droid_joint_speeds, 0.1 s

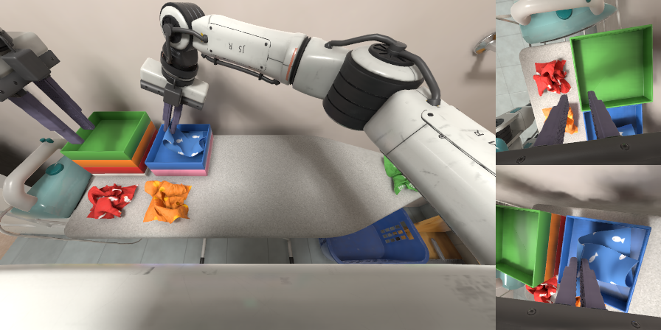R joints 92 -12 -85 52 -81 70 -117, 503 223 1017, 3 45 -89, 1 -89 -45, 6. L joints 113 69 -94 102 -79 105 -56, 419 379 1081, 0 1 -100, 100 0 0, 35. Torso joints 384. Base. Head 0 55. Camera 142 0 1343, 57 0 -82, 0 -100 0

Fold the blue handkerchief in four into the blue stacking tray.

[-0.11, -0.11, -0.06, -0.15, -0.04, -0.09, -0.06, 0.95, 0.00, -0.01, 0.00, 0.00, 0.00, 0.00, 0.01, 0.73, 0.000, 0.000, 0.000, 0.00, 0.00, 0.00]
